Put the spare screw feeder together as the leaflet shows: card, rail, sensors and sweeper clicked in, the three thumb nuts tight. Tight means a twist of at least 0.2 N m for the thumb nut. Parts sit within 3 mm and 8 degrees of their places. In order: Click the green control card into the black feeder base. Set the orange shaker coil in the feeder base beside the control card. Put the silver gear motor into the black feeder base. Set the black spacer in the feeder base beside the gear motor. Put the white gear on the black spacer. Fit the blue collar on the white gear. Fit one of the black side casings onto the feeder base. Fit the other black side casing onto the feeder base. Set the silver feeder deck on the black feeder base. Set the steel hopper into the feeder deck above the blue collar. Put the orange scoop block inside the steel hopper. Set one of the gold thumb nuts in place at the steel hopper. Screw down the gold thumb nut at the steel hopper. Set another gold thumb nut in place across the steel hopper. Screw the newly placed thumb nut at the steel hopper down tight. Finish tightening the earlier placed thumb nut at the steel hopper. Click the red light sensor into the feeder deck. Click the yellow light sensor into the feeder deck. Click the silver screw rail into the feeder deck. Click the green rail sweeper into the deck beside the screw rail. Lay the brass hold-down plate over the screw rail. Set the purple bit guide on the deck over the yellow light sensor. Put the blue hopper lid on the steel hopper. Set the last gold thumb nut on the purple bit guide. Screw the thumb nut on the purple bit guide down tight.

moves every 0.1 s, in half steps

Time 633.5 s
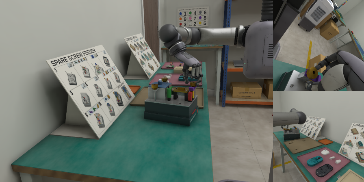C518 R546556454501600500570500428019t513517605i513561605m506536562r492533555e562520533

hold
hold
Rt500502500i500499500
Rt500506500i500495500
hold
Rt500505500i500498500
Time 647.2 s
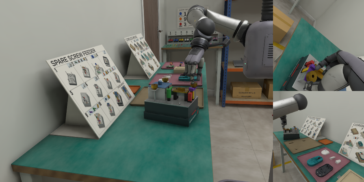C518 R548553452501600502434502425020t512517605i513561605m505536562r492534555e572496543

R498498499497380501500
R498500499497380501500e474596507
R498498499497380501500
R499500497497378501500e466584460
R501498498497380501500
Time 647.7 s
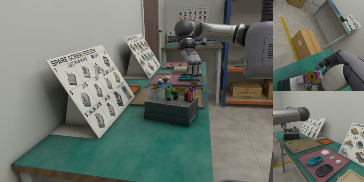C518 R548553452500600501519501402020t512517605i513561605m505536562r492534555e567513544

R502498497497394501500
R501498498497414501500e478534441
R501498498497444501500
R503500499500470500500
hold
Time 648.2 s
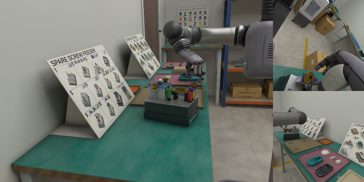C518 R548553452500600499562500422020t512517605i513561605m505536562r492534555e563520534

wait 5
R500500500
hold
hold
R498502499500510500500
R497506501500518500500
R497510501500522500500
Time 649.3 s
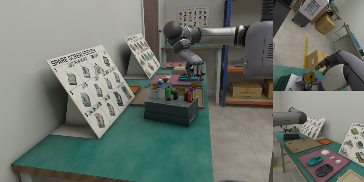C518 R548553452500600500559500419020t512517605i513561605m505536562r492534555e563520535

R497512501500522500500
R498512499
R498512499
hold
hold
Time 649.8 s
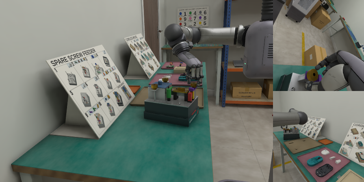C518 R547556452500600500551500414020t512517605i513561605m505536562r492534555e563520537

hold
hold
R502498501500502500500
hold
hold
R503498499
